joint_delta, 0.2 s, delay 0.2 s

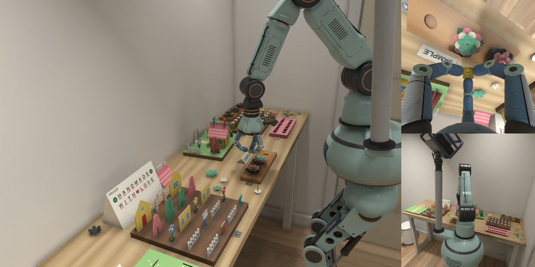R joints -31 28 124 -9 22 -48, 331 210 74, 1 0 -100, 5 100 0, 19, tips 0 -18 132, 16 9 132, -15 8 132. Torso joints 291. Base. Camera -3 1241 616, 43 -81 -39, -89 -45 -5

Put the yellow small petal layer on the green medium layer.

R500494519499491482496t500501499i499500499m502499499 B500500500
